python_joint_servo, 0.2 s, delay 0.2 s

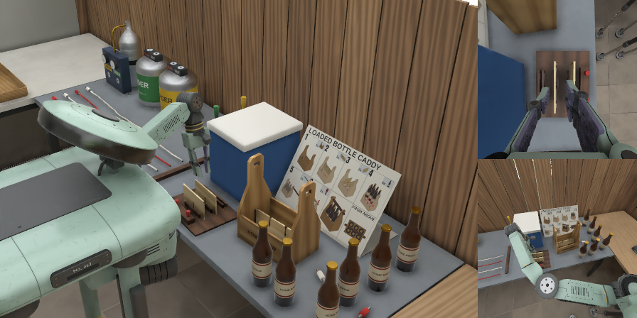R joints -76 98 82 58 73 106 107, 671 411 166, -1 -26 -97, -100 5 -1, 28. Torso joints 619. Base. Camera -289 -997 1261, 53 66 -53, 78 -62 0
arm.servo_j([-1.328, 1.709, 1.425, 1.016, 1.273, 1.842, 1.863])
arm.gripper.move(0.028)
torso.move(0.619)
base.move(0.000, 0.000, 0.000)

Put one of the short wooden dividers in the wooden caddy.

arm.servo_j([-1.258, 1.672, 1.465, 0.838, 1.314, 1.834, 1.987])
